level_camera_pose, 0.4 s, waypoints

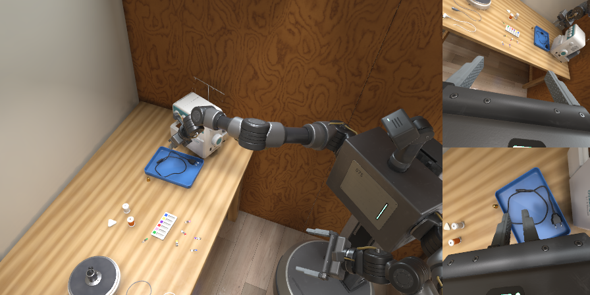R -169 1141 1070, -47 85 23, 59 10 80, 20. L 299 966 485, -73 51 45, 35 -29 89, 110. Base. Camera 1337, 3 73 68, 100 -4 0
R458785518453585523559510580020 L575742371427551545535471589110 B500500500

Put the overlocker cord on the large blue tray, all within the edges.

R458784518454586523558510581020
